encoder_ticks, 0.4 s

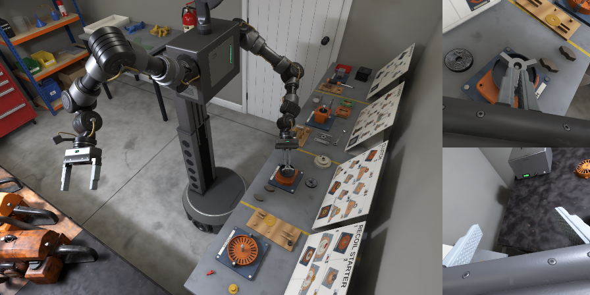R joints -16 136 -117 118 71 -26 -20, 105 -813 467, 42 -75 -51, -91 -33 -26, 110. L joints 56 15 -96 85 -11 -22 -114, 544 -91 97, 39 -70 -59, -87 -49 0, 7. Torso joints 922. Base. Camera 770 -975 1100, -41 58 -71, 85 52 -6
1862,3591,717,3389,2859,1750,1823,110,2683,2223,957,3015,1919,1802,756,7,922,0,0,2048

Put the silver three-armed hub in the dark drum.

1862,3591,717,3388,2859,1750,1823,110,2674,2218,953,2998,1931,1812,745,0,922,0,0,2048
